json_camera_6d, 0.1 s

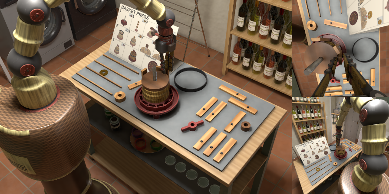R 98 -139 1698, 5 71 71, 73 -51 46, 24. Base. Camera 1315, -7 -70 -71
{"arm": {"position": [0.098, -0.139, 1.698], "rotation": [-0.682, -0.491, 0.542, 0.729, -0.509, 0.457], "gripper": 0.024}, "base": [0.000, 0.000, 0.000]}

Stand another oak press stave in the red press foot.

{"arm": {"position": [0.098, -0.140, 1.698], "rotation": [-0.683, -0.491, 0.541, 0.729, -0.508, 0.458], "gripper": 0.024}, "base": [0.000, 0.000, 0.000]}
